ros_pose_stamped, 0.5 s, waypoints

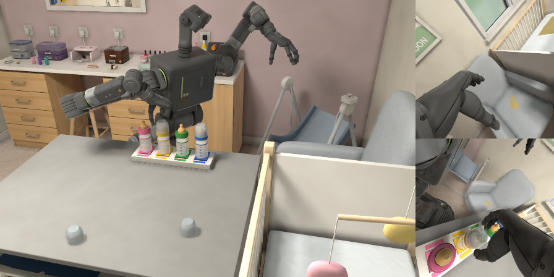R 258 -280 182, 0 0 -100, 27 96 0, 61, tips 15 8 124, 24 83 125, 6 83 125, -10 42 57, -22 41 51. L 399 287 347, 17 4 -98, -96 -20 -18, 96, tips 15 12 123, 21 -106 124, 4 -106 125, -13 -107 122, -28 -104 102. Base. Camera 1468 -1010 848, -69 55 -47, 63 77 -2
right_pose: {position: {x: 0.2579, y: -0.2804, z: 0.1819}, orientation: {x: -0.138, y: -0.990, z: 0.001, w: 0.000}}
right_gripper: {position: 0.0608}
right_thumb: {thumb_x: 0.0147, thumb_y: 0.0076, thumb_z: 0.1243}
right_index: {index_x: 0.0243, index_y: 0.0834, index_z: 0.1251}
right_middle: {middle_x: 0.0059, middle_y: 0.0834, middle_z: 0.1250}
right_ring: {ring_x: -0.0098, ring_y: 0.0417, ring_z: 0.0575}
right_little: {little_x: -0.0220, little_y: 0.0408, little_z: 0.0514}
left_pose: {position: {x: 0.3992, y: 0.2872, z: 0.3471}, orientation: {x: -0.774, y: 0.627, z: -0.056, w: 0.069}}
left_gripper: {position: 0.0960}
left_thumb: {thumb_x: 0.0150, thumb_y: 0.0120, thumb_z: 0.1231}
left_index: {index_x: 0.0211, index_y: -0.1056, index_z: 0.1242}
left_middle: {middle_x: 0.0040, middle_y: -0.1062, middle_z: 0.1253}
left_ring: {ring_x: -0.0126, ring_y: -0.1069, ring_z: 0.1215}
left_little: {little_x: -0.0282, little_y: -0.1044, little_z: 0.1022}
base: {forward: 0.0000, left: 0.0000, turn_left: 0.000}

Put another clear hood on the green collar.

right_pose: {position: {x: 0.3451, y: -0.3205, z: 0.1932}, orientation: {x: -0.317, y: -0.948, z: 0.000, w: 0.000}}
right_gripper: {position: 0.0732}
right_thumb: {thumb_x: 0.0147, thumb_y: 0.0028, thumb_z: 0.1242}
right_index: {index_x: 0.0235, index_y: 0.0907, index_z: 0.1247}
right_middle: {middle_x: 0.0058, middle_y: 0.0904, middle_z: 0.1250}
right_ring: {ring_x: -0.0098, ring_y: 0.0406, ring_z: 0.0645}
right_little: {little_x: -0.0218, little_y: 0.0400, little_z: 0.0584}
left_pose: {position: {x: 0.3995, y: 0.2874, z: 0.3466}, orientation: {x: -0.774, y: 0.627, z: -0.055, w: 0.069}}
base: {forward: 0.0001, left: 0.0000, turn_left: 0.000}
